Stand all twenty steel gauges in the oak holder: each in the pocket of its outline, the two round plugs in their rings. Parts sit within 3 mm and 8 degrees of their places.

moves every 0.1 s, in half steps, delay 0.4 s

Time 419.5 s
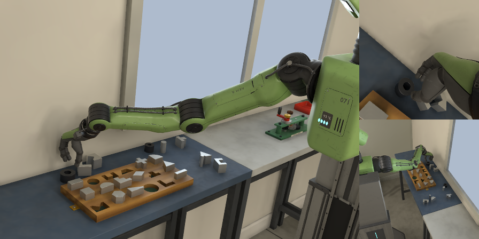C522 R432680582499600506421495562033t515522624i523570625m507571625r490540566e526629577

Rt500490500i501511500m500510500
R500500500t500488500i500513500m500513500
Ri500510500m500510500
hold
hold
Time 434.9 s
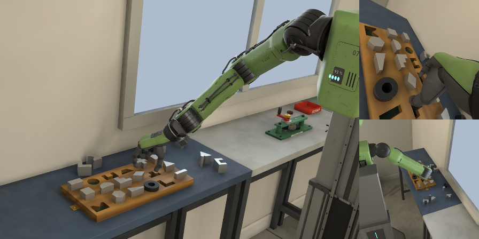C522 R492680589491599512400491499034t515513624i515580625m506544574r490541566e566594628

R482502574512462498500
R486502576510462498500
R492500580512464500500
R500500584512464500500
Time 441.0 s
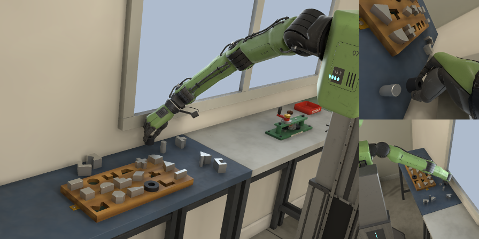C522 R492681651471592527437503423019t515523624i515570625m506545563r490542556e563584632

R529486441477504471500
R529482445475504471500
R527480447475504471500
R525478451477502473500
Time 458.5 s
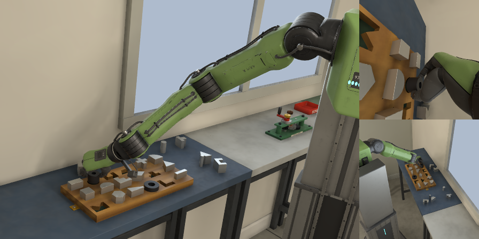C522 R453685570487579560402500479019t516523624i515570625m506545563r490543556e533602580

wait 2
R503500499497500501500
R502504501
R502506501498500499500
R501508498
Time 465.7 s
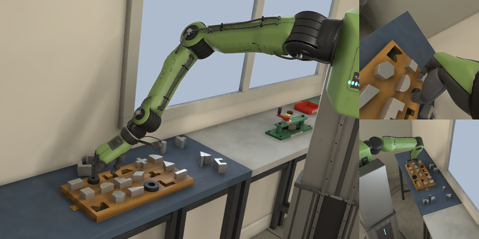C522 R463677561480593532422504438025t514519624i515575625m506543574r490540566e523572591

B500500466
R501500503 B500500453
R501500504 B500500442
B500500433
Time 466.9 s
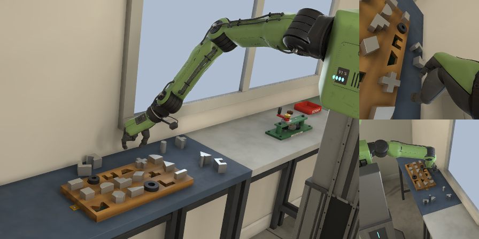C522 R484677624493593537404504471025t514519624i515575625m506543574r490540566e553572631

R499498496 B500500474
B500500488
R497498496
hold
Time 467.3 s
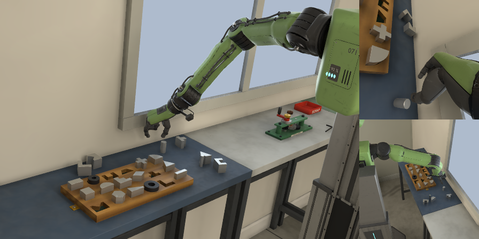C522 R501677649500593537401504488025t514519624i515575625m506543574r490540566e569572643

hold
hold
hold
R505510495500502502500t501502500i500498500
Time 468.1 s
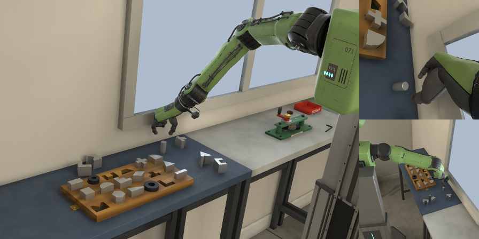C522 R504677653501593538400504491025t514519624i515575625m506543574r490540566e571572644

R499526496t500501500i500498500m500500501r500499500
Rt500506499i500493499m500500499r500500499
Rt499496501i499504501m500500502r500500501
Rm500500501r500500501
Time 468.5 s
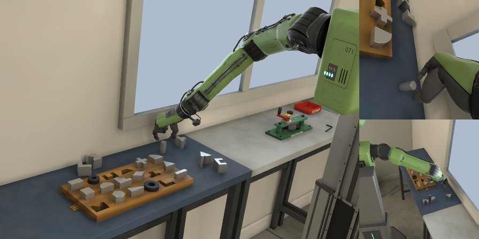C522 R506685651498593537400501493019t515523624i515571625m506543574r490541566e580585642

R500500500
Rt500503501i500497501
Ri500496500
Rt500505500i500495500
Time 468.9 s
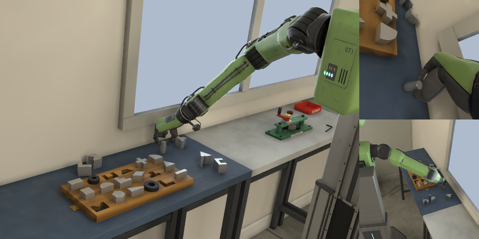C522 R506687651498593537400501492013t515527624i515567625m506543574r490540565e581587641

Rt500505500i500494500
Rt500505500
Rt500499500i500494500
R500500500500500500500t501506498i501493498m500500499
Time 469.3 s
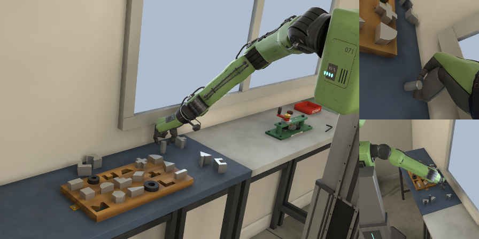C522 R506687651498593537400501492012t515528625i515566626m506543574r490540566e581588641

R500500500t501514495i502487495m500500497r500500497
Rt502521493i503483493
Ri503484494m500500497r500500497
Ri503483494m500500497r500500497
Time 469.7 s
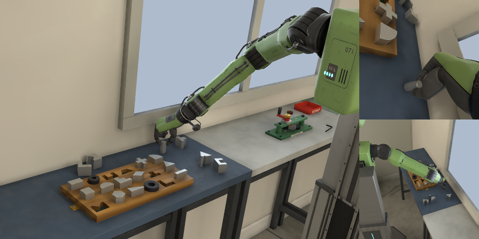C522 R506687651498593537400501492009t515528625i515562626m506543574r490540566e581588641

Rt502519494m500500497r500500497
Rm500500497r500500497
hold
Rm500500497r500501497
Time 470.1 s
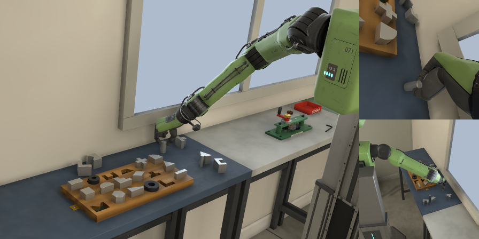C522 R506687651498593537400501492007t515530624i516561625m506544571r490540563e581588641

hold
R500496500
R500486500m500500497r500501498
R500472500500500498500
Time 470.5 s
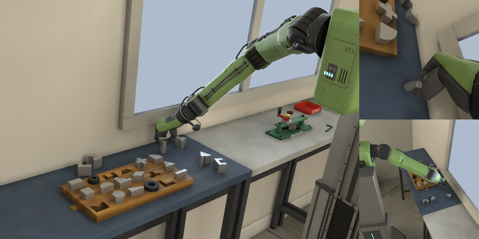C522 R506687651498593537400501492007t515530624i516561625m507544567r490540559e581588641

R500458500501500496500
R498448498501502494500m500501499r500501499
R497446496505502493500
R498454490508502490500
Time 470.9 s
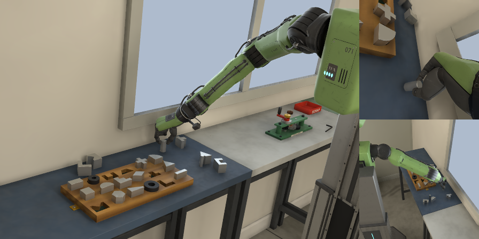C522 R506684651498593537400501492007t515530624i516561625m507544564r490542556e579584642

R499468465511496494500
R500480439512490498500
R505490420506482499500
R507498409498474498500
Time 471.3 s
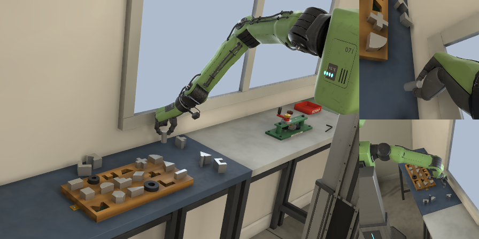C522 R505674650503591540400507493008t515530624i516561625m507545563r490543555e565565643

R507502401494470499500
R507504397492470502500
R509502398492470502500
R511500400493470503500
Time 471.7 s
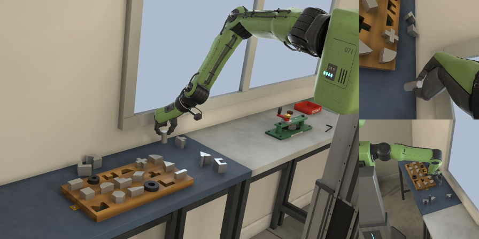C522 R506672635499590544402509481008t515530624i516561625m507545563r490543555e563564642

R512498406493474503500
R512498416493476505500
R510498435494480503500
R508498456494486503500
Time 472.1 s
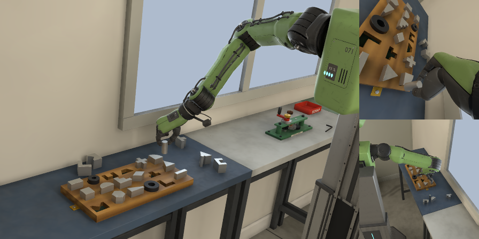C522 R507672616491592539408507462008t515530624i516561625m507545563r490543555e570572643

R504498477
R502500491
hold
hold
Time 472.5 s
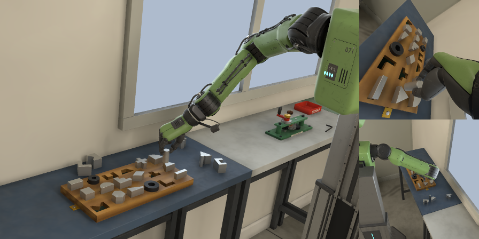C522 R509672599481593532415502447008t515530624i516561625m507545563r490543555e579584642

hold
hold
R500500502
hold
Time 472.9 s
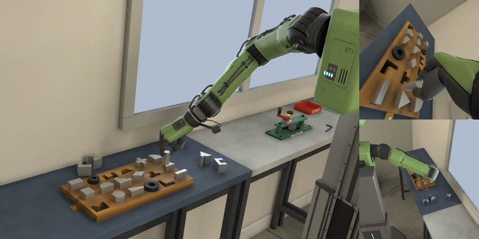C522 R509672598481593532415501447008t515530624i516561625m507545563r490543555e580585642

hold
R500498500
hold
Rt503519494
B500500505
B500500519
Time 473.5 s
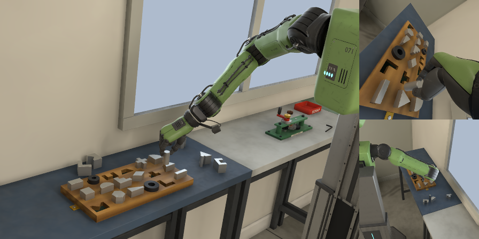C522 R509672598481593532415501447008t515530624i516561625m507545563r490543555e580585642

R500500498500498500500 B500500538
B500500552
R499498494 B500500557
B500500552
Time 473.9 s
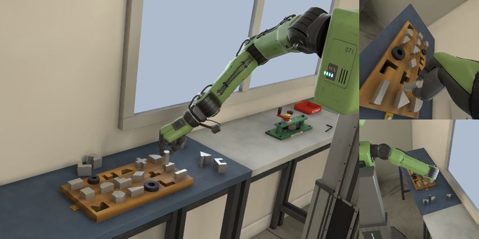C522 R508672596481593531417501445008t515530624i516561625m507545563r490543555e577585641

B500500539
B500500520
R502500504
R500500504
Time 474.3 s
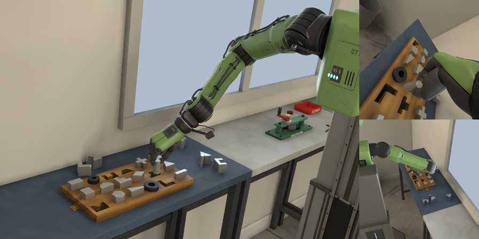C522 R501672575476593528427501432008t515530624i516561625m507545563r490543555e562585630

hold
hold
hold
R502510498
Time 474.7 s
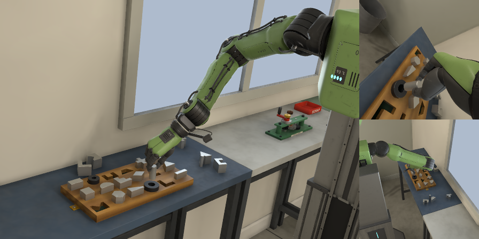C522 R500672570475593527429501429008t515530624i516561625m507545563r490543555e559585628

R504520498500498502500
R504522498
R502518498
R500518498
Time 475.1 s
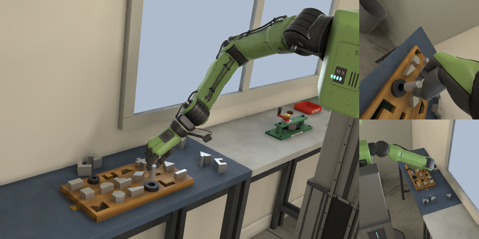C522 R500673570475593527429501429008t515530624i516561625m507545563r490543555e560586628

R500516498498500500500
hold
R500502498500500500500
hold
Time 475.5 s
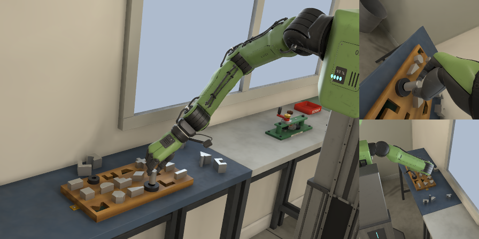C522 R500677570473593527430500429008t515530624i516561625m507545563r490543555e565593626

hold
hold
hold
hold
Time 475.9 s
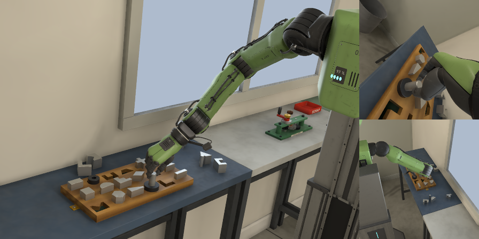C522 R500679570473593526430500429008t515530624i516561625m507545563r490543555e566594626

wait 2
R500502498
R502508498500500500500
R502512500
R500514500
R500518498
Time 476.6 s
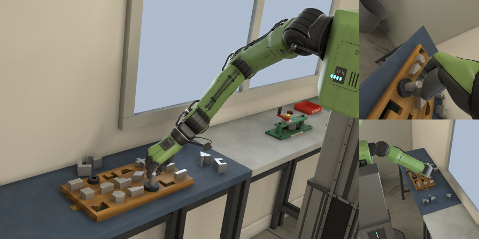C522 R500679570473593526430500429008t515530624i516561625m507545563r490543555e566595626

R502518498500500500500
R500514498
R500508498
hold
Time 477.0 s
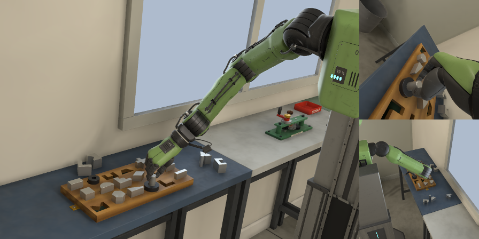C522 R500682570473593526430499429008t515530624i516561625m507545563r490543555e569599624

hold
hold
hold
R502500500500500500500t503515496i502487496
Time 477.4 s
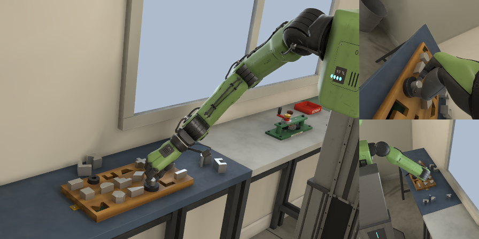C522 R500684570473593526430499429008t515530624i516561625m507545563r490543555e571601623

Rt501505499i501496499
Rt500499500i500501500
R500500498t500498500i500502500
Rt500497500i500503500
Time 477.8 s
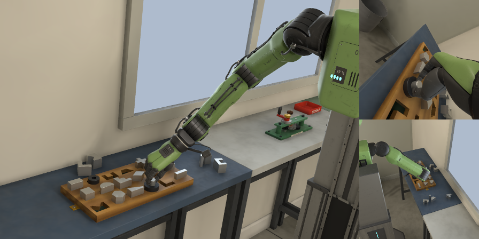C522 R500684570473593526430499429008t515530624i516561625m507545563r490543555e571601623

Rt500496500i500504500
Rt500494500i499506500m500499505r500498505
Rt500496500m500498507r500499506
Rm500498508r500499507
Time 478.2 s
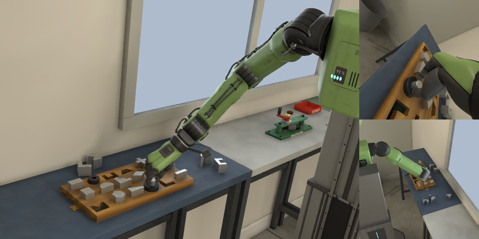C522 R500685570473593526430499429010t515528624i516564626m507545563r490543555e571601623

Rm500500503r500499506
Rm500500502
Rm500500502r500499503
hold
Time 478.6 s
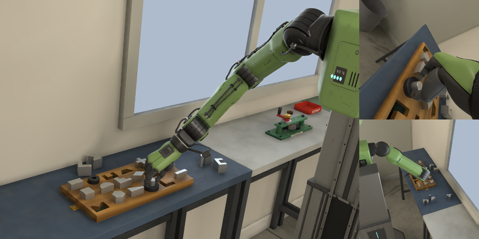C522 R500685570473593526430499429018t515523624i515570626m507543568r490541560e571601623

Rm500500502
R500496500
R500480500m499501501
R500464500500502498500m499501501
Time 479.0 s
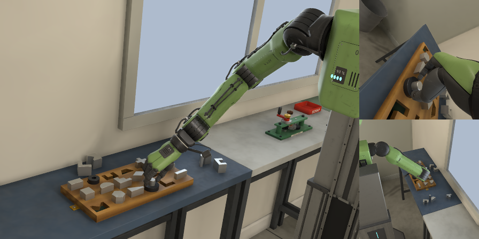C522 R500685570473593526430499429019t515523624i515570626m507542572r490540566e571601623

R504458510502508496500
R508462522502518494500
R513476534504528492500
R519490544504534492500
R523498548504538494500
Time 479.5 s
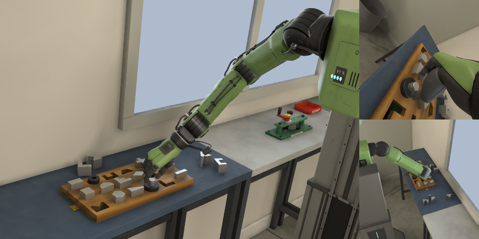C522 R500681570473593526429499429019t515523624i515571626m506543573r490540566e568597625

R525500551504538496500
R527500551506538496500
R529502553504538498500
R531502553504538498500
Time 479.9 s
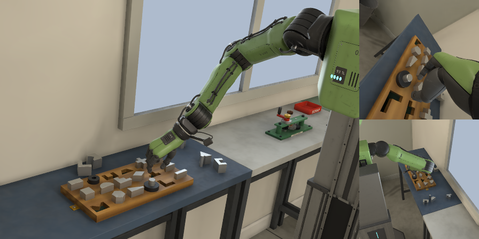C522 R503675577483593532418505443019t515523624i515571626m506543574r490540566e562587628

R533504555504536500500
R537504555506536502500
R541504557506538502500
R543502557504538504500
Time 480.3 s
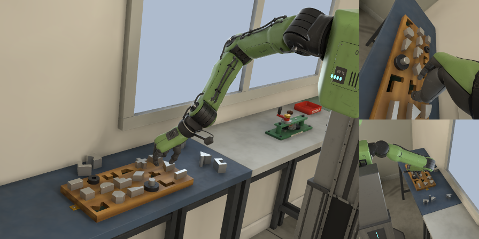C522 R509676589497592538404509472019t515523624i515571626m506543574r490540566e561582630

R543502557504538504500
R545504557506536506500
R547504559506538506500
R549502559506538508500
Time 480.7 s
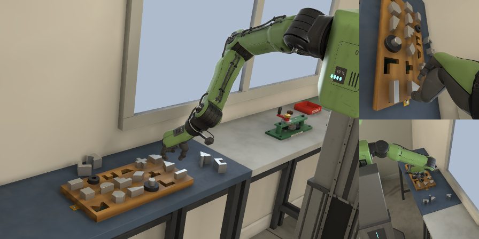C522 R516676600506591541400508496019t515523624i515571626m506543574r490540566e563580632

R551502557506536508500
R551502555504534508500
R547502551504530510500
R535500539504524508500
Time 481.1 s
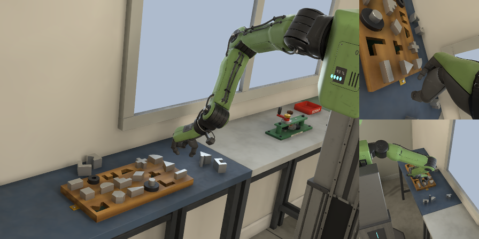C522 R527677614514590541404502527019t515523624i515571626m506543574r490540566e567578634

R525500527504516504500
R514500512502508502500
R506500504
hold
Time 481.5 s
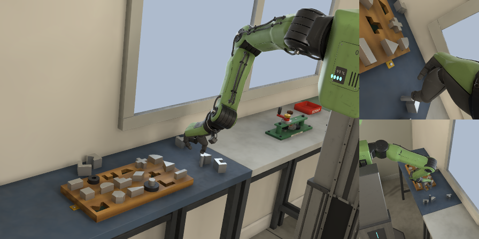C522 R538677625517590539413495549019t515523624i515571626m506543574r490540566e571576636

hold
hold
B500500492
B500500482
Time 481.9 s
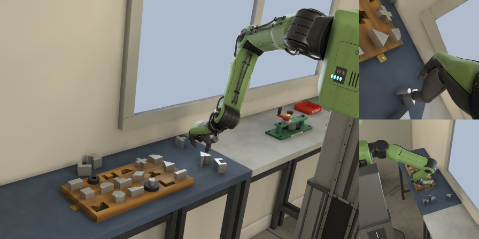C522 R540677628518590539416493554019t515523624i515571626m506543574r490540566e572576636

B500500478
B500500487
hold
hold
hold
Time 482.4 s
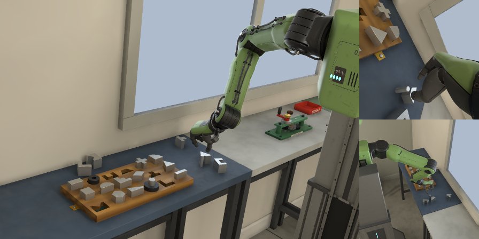C522 R543677631519590539418493556019t515523624i515571626m506543574r490540566e576576639

hold
hold
hold
R496512494492498500500t500501500i500498500
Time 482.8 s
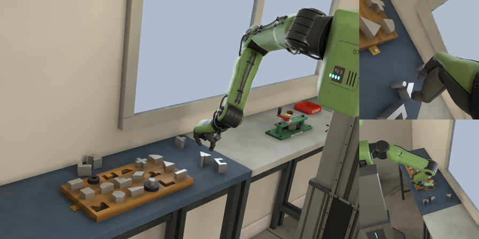C522 R544677632520590539418493558019t515523624i515571626m506543574r490540566e577576639

R490524490486498500500t501506499i501493499r500500499
R490534492488500500500t500503500i500496500r500500501
R494540494492502498500t500504499i500495499r500501500
R498534496496502496500t501510498i501490497m500500498r500501498
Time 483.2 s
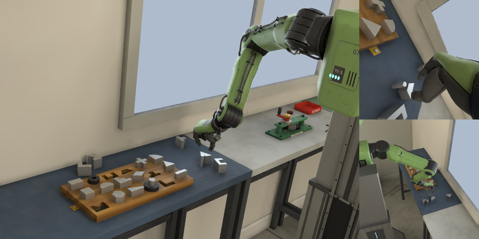C522 R544677632520590538418494557019t515523624i515571626m506543574r490540566e577576639

R500522498t500501500i500498499m500500501r499500500
R500510498t501506499i501494499m500500499r500500499
R500504500500500500500t499497501i499503501m500500501r500499501
R500500500t500504499i500497499m500500499r500500499
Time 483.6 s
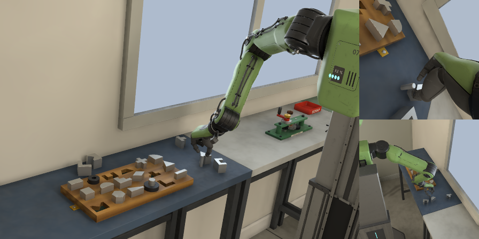C522 R543685630521593531419499558012t515527624i515565625m506543574r490540566e582583638

Rt500496501i499506501m500500501r500500501
Rt500501501i500501501
Rt500501501
Rt500504501i500498501
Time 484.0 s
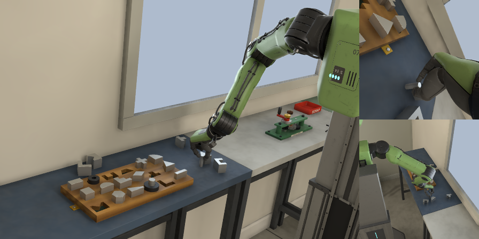C522 R543687630522593530419500558005t516532623i516560624m506543573r490540565e583585637

Rt500504500i500497500
Rt500505500i500496500
Rt500505500i500495500
Rt500502499i500498499
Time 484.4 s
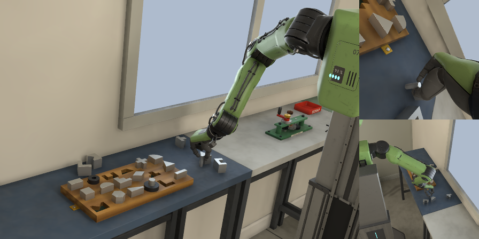C522 R543687630522593530419500558006t515532624i516563625m506543574r490540566e583584637

Rt501506498i501494498m500500499r500500499
Rt501511496i502490496m500500497r500500497
hold
Rt500511496i501489496m500500497r500500497
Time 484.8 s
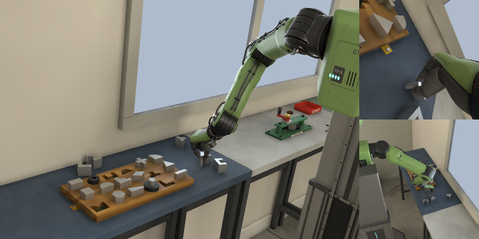C522 R543687630522593530419500558002t515535625i516561626m506543574r490540566e583584637

Rm500500497r500500497
Rt501511497m500500497
Ri502490497m500500497r500500497
hold
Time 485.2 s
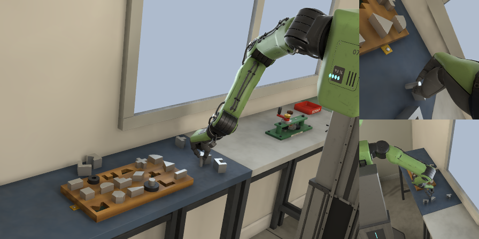C522 R542687630522593530419500558001t516535624i516560625m506543571r490540563e583584637

Rm500500497r500501497
hold
Rm500500497r500501498
R500498500
